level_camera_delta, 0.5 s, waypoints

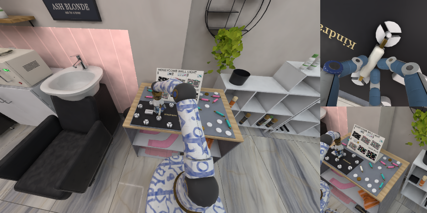R -8 697 595, 7 100 -1, -99 7 15, 16, tips 0 -20 147, 11 9 144, -11 9 144. Base. Head -4 47. Camera 749, 0 73 68, 100 0 0

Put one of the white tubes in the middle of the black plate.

R500511500500500500485t500507497i499496499m500495499 E499500
